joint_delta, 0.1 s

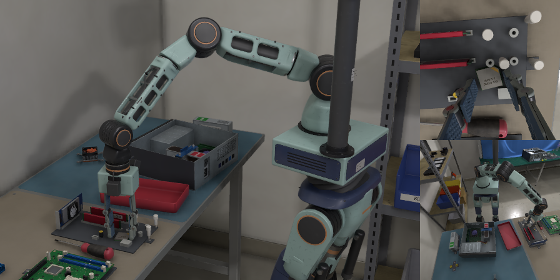R joints -35 68 34 76 -43 49 -36, 369 487 32, -1 1 -100, -89 -45 0, 47. Torso joints 435. Base. Camera -775 1574 945, 56 -73 -38, -79 -61 0

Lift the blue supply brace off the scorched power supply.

R499502499499500499500500
